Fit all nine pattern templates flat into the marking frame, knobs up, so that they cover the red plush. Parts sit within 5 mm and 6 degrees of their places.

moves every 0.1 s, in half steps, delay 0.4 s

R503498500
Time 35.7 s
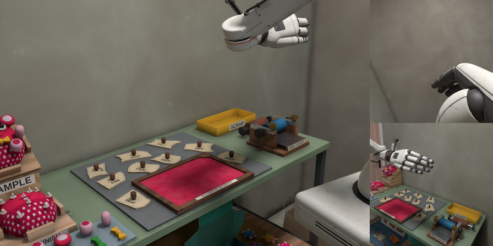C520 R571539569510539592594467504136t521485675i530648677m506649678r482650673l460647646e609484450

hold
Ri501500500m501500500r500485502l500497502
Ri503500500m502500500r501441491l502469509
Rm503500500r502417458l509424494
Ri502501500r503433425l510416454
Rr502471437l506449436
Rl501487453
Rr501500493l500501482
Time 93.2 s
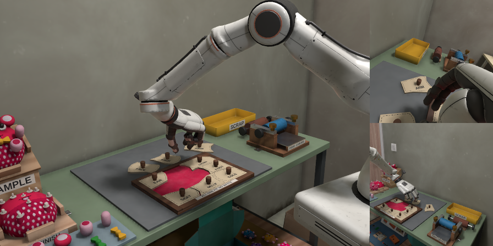C520 R488632564492594533581488557031t521540677i533592678m509592678r486557594l469556584e549526479

R493502505502500501500
R499500502
hold
hold
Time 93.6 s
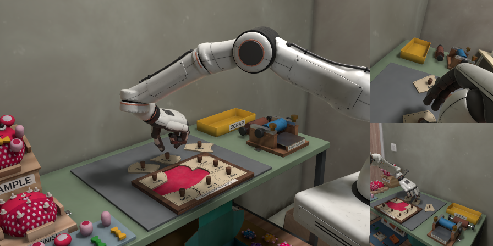C520 R479634569493594534585488552031t521540677i533592678m509592678r486557594l470555585e543538482

hold
hold
R500512500t500504500i500495500m500496500
R500528500t500505500i500494500m500495500
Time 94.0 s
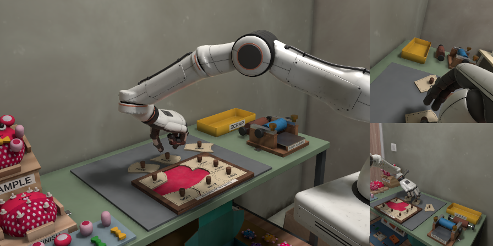C520 R479634569492594534585488552031t521540677i533592678m509592678r486557594l470555585e543539482

R501532498i500494500m500495500
R501524498t500504500i500494500m500495500
R503516500t500504500i500494500m500495500
R503510500t500504500i500493499m500495500
R503502500t500504500i500493499m500495500
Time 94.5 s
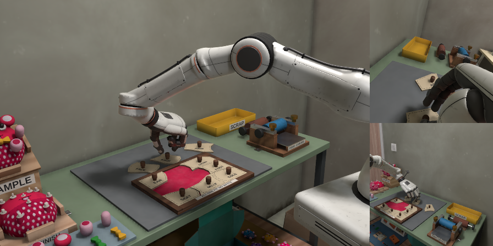C520 R478637569492594534585488552024t521544677i533588678m509589678r486557594l470555585e542541482

Rt500504500i500496500m500495500
Rt500499500i500500499m500495500
Rt500502499i499498499m500499499
Rt500508498i499495499m500498498r500500498l500500499
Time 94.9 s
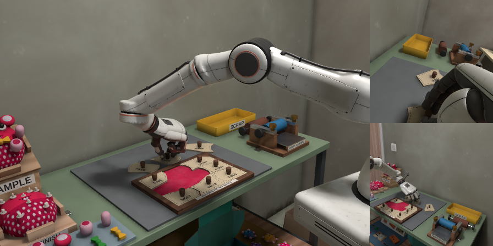C520 R478642569492594534585488552011t522549677i534580678m509582678r486557594l470555585e541544483

Rt501512497i499494499m500497498r500500496l501500496
Ri499494498m500496498r500500496
R503490500t501511497i499494498m500495498r500500496l501501496
R503478500r500500496l501501496
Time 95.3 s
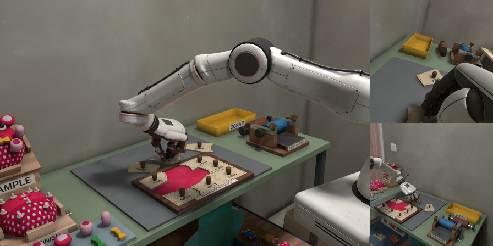C520 R478642569492594534585488552009t522549677i534579678m509579678r486557594l470555585e541544483

R503462497502498501500t501511497r500500496
R504454495500496500500i498494498r500501496l500501497
R506454490500490500500t501512497i498493498r500501496l500501497
R509460484498484499500t501514496i498493497m499494497r499501496l500501497
